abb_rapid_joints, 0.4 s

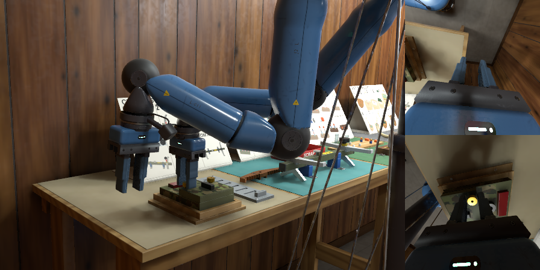R joints -55 30 63 0 -93 146, 388 222 902, 0 0 -100, 100 -2 0, 29. L joints 50 -6 123 0 -111 -50, 288 462 964, 7 8 -99, 0 100 8, 30. Torso joints 774. Base. Camera -431 922 1226, 72 -67 -18, -67 -74 2
T_ROB_R: MoveAbsJ [-54.8,30.5,62.9,0.0,-93.4,145.8], vmax, fine, tool0;
T_ROB_R: g_MoveTo 28.8;
T_ROB_L: MoveAbsJ [50.1,-5.8,123.2,0.4,-111.4,-50.1], vmax, fine, tool0;
T_ROB_L: g_MoveTo 30.0;
Set_torso [773.6];
Set_base [0.0,0.0,0.0];

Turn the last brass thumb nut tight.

T_ROB_R: MoveAbsJ [-54.8,30.4,63.0,0.0,-93.4,91.1], vmax, fine, tool0;
Set_base [0.1,0.1,0.0];
